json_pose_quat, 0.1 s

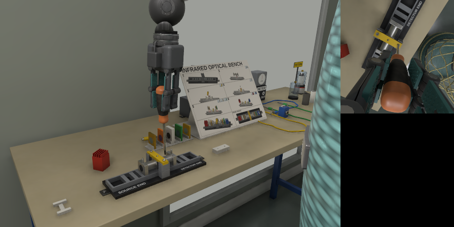R 538 -307 237, 3 2 -100, -96 27 -2, 28. Camera 213 299 433, 43 -85 -32, -89 -45 0
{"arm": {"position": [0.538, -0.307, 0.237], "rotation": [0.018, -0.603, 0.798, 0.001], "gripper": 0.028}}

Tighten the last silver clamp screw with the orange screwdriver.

{"arm": {"position": [0.538, -0.306, 0.238], "rotation": [0.008, -0.742, 0.671, -0.002], "gripper": 0.019}}
